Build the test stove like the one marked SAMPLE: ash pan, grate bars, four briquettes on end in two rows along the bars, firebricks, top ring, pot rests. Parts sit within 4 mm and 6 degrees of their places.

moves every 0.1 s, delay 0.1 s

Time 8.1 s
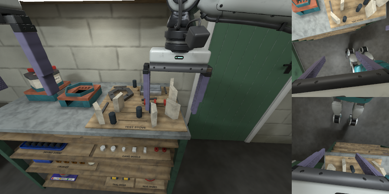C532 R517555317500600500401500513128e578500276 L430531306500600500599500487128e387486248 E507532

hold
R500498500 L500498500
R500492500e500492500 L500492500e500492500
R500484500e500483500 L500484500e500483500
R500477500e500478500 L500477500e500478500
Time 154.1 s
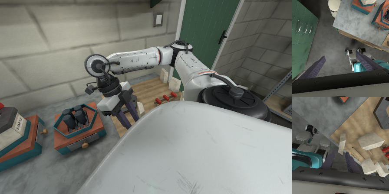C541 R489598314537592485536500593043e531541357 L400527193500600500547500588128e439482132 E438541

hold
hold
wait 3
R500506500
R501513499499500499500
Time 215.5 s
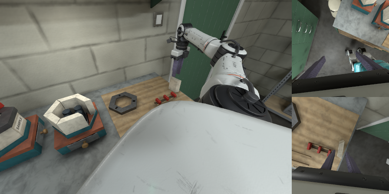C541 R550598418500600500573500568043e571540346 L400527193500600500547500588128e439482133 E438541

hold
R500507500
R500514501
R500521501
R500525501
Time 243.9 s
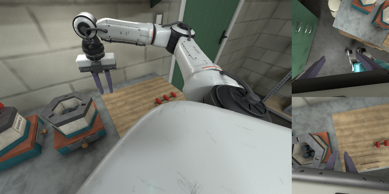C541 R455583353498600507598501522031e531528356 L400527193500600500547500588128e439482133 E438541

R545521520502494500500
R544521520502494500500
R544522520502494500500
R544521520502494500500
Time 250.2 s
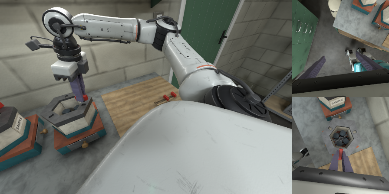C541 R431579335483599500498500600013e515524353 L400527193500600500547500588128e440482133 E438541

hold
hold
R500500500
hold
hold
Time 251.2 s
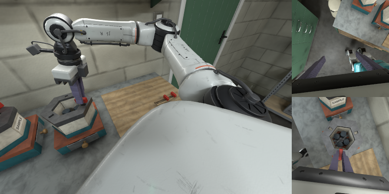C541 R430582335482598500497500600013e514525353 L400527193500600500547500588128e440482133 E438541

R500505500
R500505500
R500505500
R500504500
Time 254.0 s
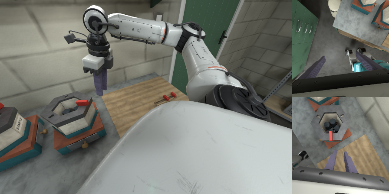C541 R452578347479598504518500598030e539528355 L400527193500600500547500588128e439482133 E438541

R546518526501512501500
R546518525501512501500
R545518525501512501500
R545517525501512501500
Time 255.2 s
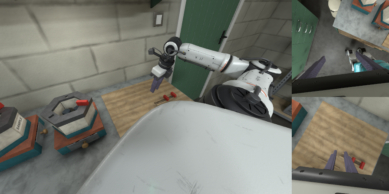C541 R516602382478595520569500573030e593549325 L400527193500600500547500588128e439482133 E438541

R545517526502512501500e513508479
R545517525502512501500e510504483
R544517524501512501500e508504486
R538514520501510501500e505504490
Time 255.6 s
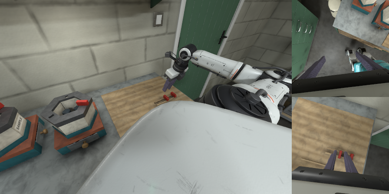C541 R533609391480595526579500561030e597552318 L400527193500600500547500588128e439482133 E438541

R526509515501507500500e503502494
R514505509501504499500e501503497
R506502503e501501498
hold
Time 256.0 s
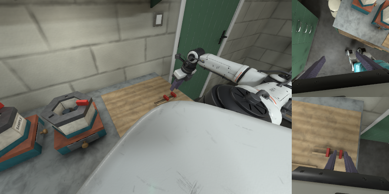C541 R546614398482594529586500552030e598553315 L400527193500600500547500588128e439482133 E438541

hold
R499500500
hold
hold
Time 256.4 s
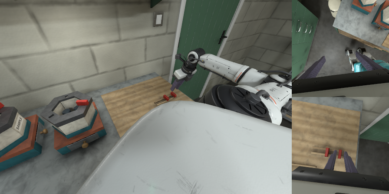C541 R546614398483594529586500552030e598553315 L400527193500600500547500588128e439482133 E438541

hold
R500505500501500501500
R500511499
R501518499
R500522500
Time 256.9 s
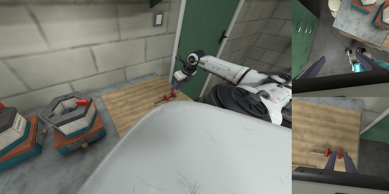C541 R546616398482594530586500551030e598553314 L400527193500600500547500588128e439482133 E438541

R500520500e498506501
R500515500
R500509500
R500505500
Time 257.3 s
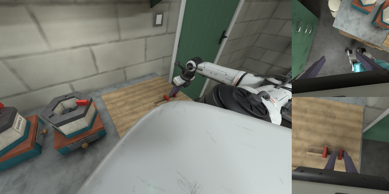C541 R546625398482594530586500552030e598555314 L400527193500600500547500588128e439482133 E438541

hold
hold
R500500500500501500470
hold
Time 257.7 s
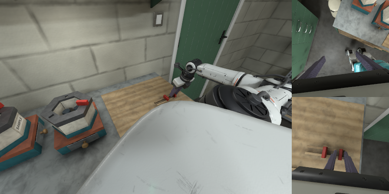C541 R546626398482594530586500551030e598555314 L400527193500600500547500588128e439482133 E438541

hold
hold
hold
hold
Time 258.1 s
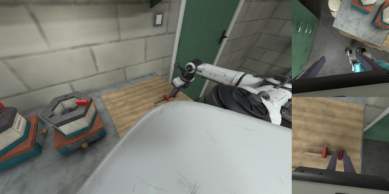C541 R546626398482594530586500551013e598555314 L400527193500600500547500588128e439482133 E438541

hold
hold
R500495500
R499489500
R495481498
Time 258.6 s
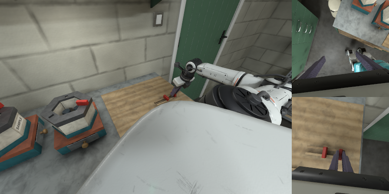C541 R546625398482594530586500551014e598555314 L400527193500600500547500588128e439482133 E438541

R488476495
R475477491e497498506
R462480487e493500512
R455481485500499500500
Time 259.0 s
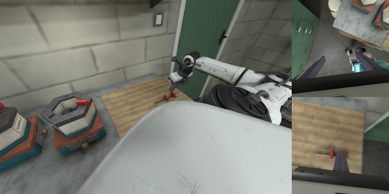C541 R538615395482594530586500551000e598553316 L400527193500600500547500588128e439482133 E438541

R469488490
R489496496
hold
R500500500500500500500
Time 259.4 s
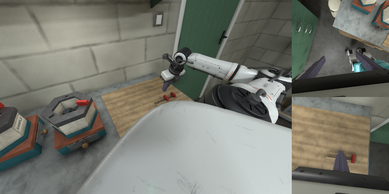C541 R528611392482594530586500551000e595552321 L400527193500600500547500588128e439482133 E438541

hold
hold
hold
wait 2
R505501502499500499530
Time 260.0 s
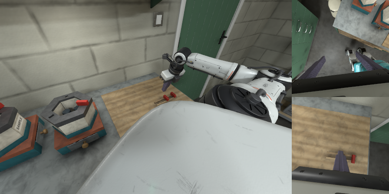C541 R527611392483594530586499551000e595552321 L400527193500600500547500588128e439482133 E438541

R512502503497500499500
R520504506495501498500
R528505509493502496500
R530505510493501496500
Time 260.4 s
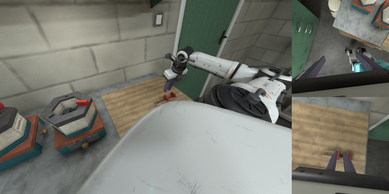C541 R534612394485596525586500551030e595551321 L400527193500600500547500588128e439482133 E438541

R530505509493501496500e496499506
R523504507495501496500
R514503505497501498500
R507502502498500499500
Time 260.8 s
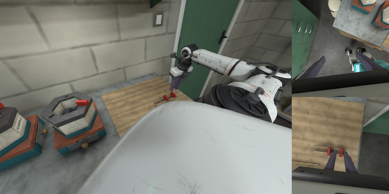C541 R545614397491598516587500549030e593550323 L400527193500600500547500588128e439482132 E438541

hold
hold
hold
hold
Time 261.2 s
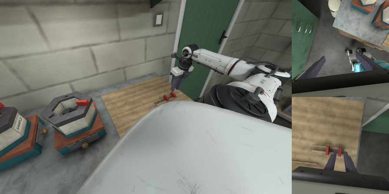C541 R546614397491599515587500549030e593549324 L400527193500600500547500588128e439482133 E438541

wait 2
R500505500
R500511500
R500518500501501499500
R499522500
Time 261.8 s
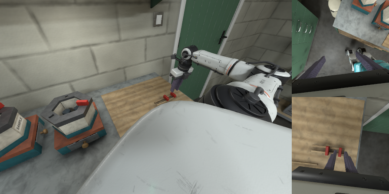C541 R546618397491599515587500549030e593549324 L400527193500600500547500588128e439482133 E438541

R499520500e499505500
R500515501
R500509500
R500505500
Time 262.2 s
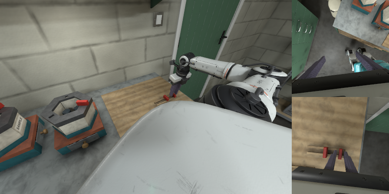C541 R546625397492598516587499549030e593551324 L400527193500600500547500588128e439482132 E438541

hold
hold
R500500500500500500470
hold
hold
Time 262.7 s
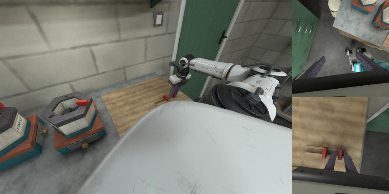C541 R546627397492598516587499549030e593551325 L400527193500600500547500588128e439482132 E438541

hold
hold
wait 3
R500495500
R499488500
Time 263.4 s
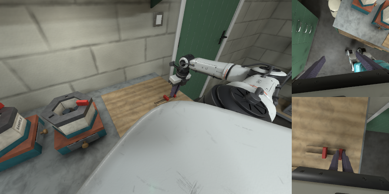C541 R546627397492598516587499549013e592551325 L400527193500600500547500588128e439482132 E438541

R496479498
R490472496
R478471493e496497506
R465473489e492497511
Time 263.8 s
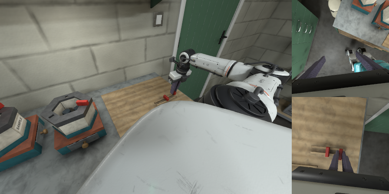C541 R544618396492598516587499549013e593549324 L400527193500600500547500588128e439482132 E438541

R456477486500499500500e488498515
R452481483
R450483483
R450483483
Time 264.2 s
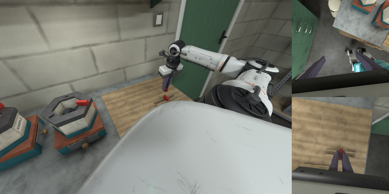C541 R523607390492598516587499549013e586547333 L400528193500600500547500588128e439482132 E438541

R450483483
R450484483
R450484483499499501500
R450483483
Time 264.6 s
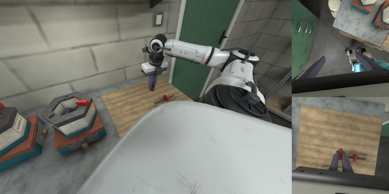C541 R504601383492598516587499549013e577543341 L400528193500600500547500588128e439482132 E438541

R450483483
R450484483
R450484483500499500500
R451483483
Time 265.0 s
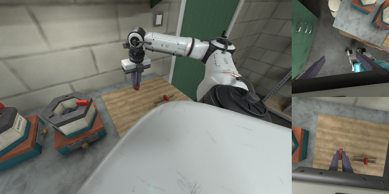C541 R482594376492599515587500550013e560537351 L400528193500600500547500588128e439482132 E438541

R450483483e454484510
R450483483e455480506
R450483483e452483503
R450484483501499501500e452484499
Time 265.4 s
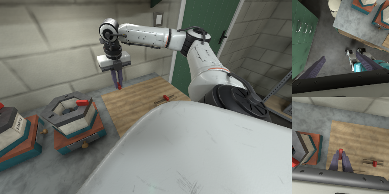C541 R460586368492599515586499551013e540529355 L400527193500600500547500588128e440482132 E438541

R450485483e452487496
R450484484e452488492
R450488483e451488488
R449493483
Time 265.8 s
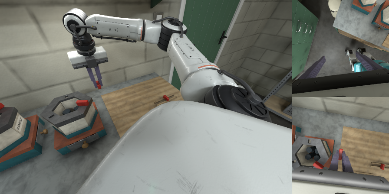C541 R437579361492598515586499551013e517523354 L400527193500600500547500588128e439482132 E438541

R448496482
R449500483500499501500
R455503485
R464507488
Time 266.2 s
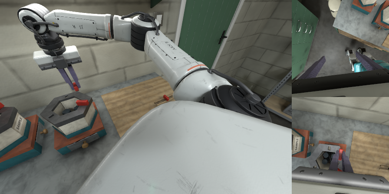C541 R415577353492599515586499552013e495521345 L400527193500600500547500588128e440482133 E438541

R478508493
R491508498
R498505501
hold
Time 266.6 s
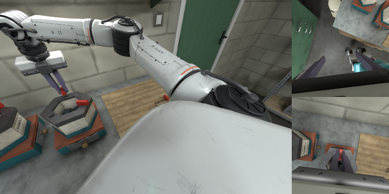C541 R404581350491598515585500552013e485522339 L400527193500600500547500588128e440482133 E438541

hold
hold
hold
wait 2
R500502499
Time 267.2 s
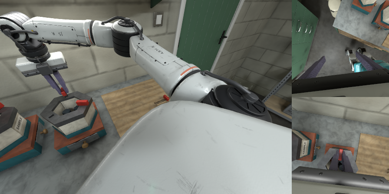C541 R404581350491598515585500552013e485522339 L400527193500600500547500588128e439482133 E438541

R500504498500499500500
R500506499
R501506500
R501506500
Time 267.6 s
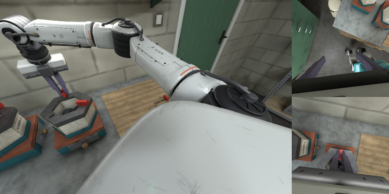C541 R404583349491598515585500553013e485523340 L400527193500600500547500588128e439482133 E438541

R500506500
hold
hold
R500500500
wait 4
R500500500500500500511
hold
hold
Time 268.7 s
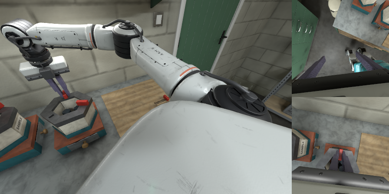C541 R404585349491598515585500553013e485524340 L400527193500600500547500588128e439482133 E438541

hold
hold
hold
R500497500
R500492500
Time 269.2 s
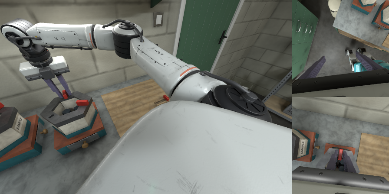C541 R404585349491598515585500553024e485524340 L400527193500600500547500588128e439482133 E438541

R502485500500500500506
R506479501
R515479505
R528486509501500500500
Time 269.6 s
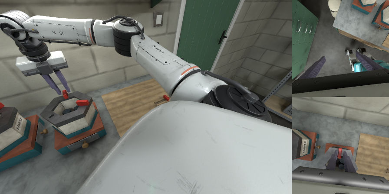C541 R406578350491598515585500553029e488521341 L400527193500600500547500588128e440482133 E438541

R539495513502501501500
R546503515
R548509515501500501500
R547513515
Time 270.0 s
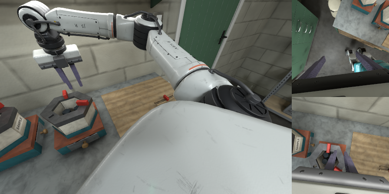C541 R421576355490598517585500552030e502521349 L400527193500600500547500588128e439482133 E438541

R547516515501500500500
R547517515501500500500
R548517515501500500500e550511506
R548517515501501500500e549510502
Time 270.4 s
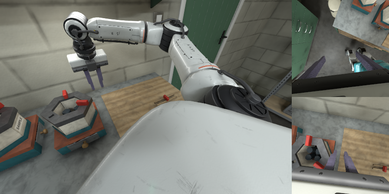C541 R442582361488597519585500552030e524526355 L400527193500600500547500588128e439482133 E438541

R546516515502501500500
R546516515502500500500
R547517514501500500500
R547516515501500501500
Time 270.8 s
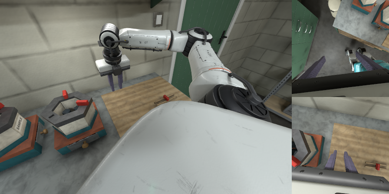C541 R463590368487597522585500552030e546532355 L400527193500600500547500588128e439482132 E438541

R547516515
R547517514501501500500
R547516515502501500500
R547516515502500501500
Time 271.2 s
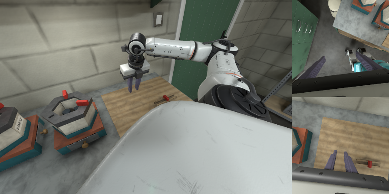C541 R484597374485596524586500552030e567540347 L400527193500600500547500588128e439482132 E438541

R547516515e538515471
R547516515502500500500e534514470
R547516515502501500500e530513469
R547516515502501501500e527511468
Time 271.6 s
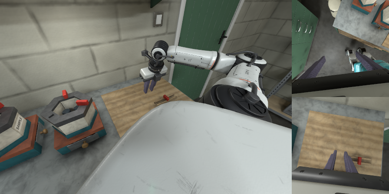C541 R507605381484595527586500552030e588547331 L400527193500600500547500588128e439482133 E438541

R546516514e524509469
R544516514501500500500e520506472
R536513512501500500500e514505478
R526509508501500500500
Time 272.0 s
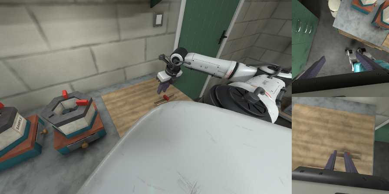C541 R527612388483594529586500551030e596551319 L400527193500600500547500588128e439482133 E438541

R515505504
hold
hold
hold
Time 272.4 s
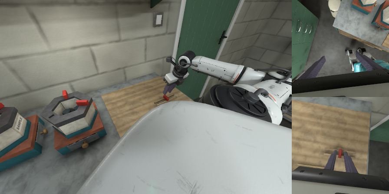C541 R532614389483594529586500551030e598551317 L400527193500600500547500588128e439482133 E438541

hold
hold
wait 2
R500506501
R500512502
